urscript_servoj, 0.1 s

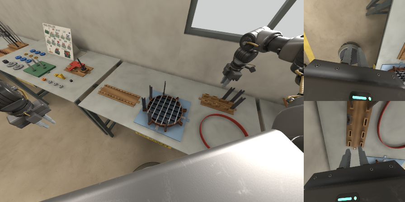R joints 104 62 -119 67 -76 13 25, 502 -619 195, 0 1 -100, -94 34 0, 24. L joints 113 55 -121 113 -74 7 1, 462 400 223, 0 0 -100, 59 -81 0, 18. Torso joints 786. Base. Head -15 53. Camera 122 -19 694, 58 -16 -80, -26 -97 0
servoj([1.8089, 1.0765, -2.0840, 1.1615, -1.3310, 0.2284, 0.4280]) # right
rq_move(200) # right
servoj([1.9703, 0.9636, -2.1202, 1.9722, -1.2845, 0.1255, 0.0237]) # left
rq_move(214) # left
set_torso([0.786])
set_base([0.000, 0.000, 0.0000])
set_head([-0.2623, 0.9248])

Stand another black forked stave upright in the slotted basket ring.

servoj([1.7950, 1.1054, -2.0831, 1.0478, -1.3437, 0.2465, 0.4639]) # right
